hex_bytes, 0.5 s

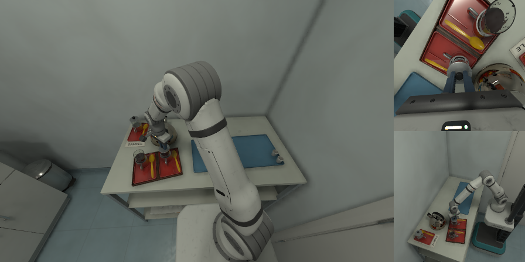R -191 606 458, 0 100 0, -79 0 61, 17. Base. Camera 1571, 0 72 69, 100 0 0

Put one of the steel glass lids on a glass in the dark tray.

800800800800800800BE1800800800
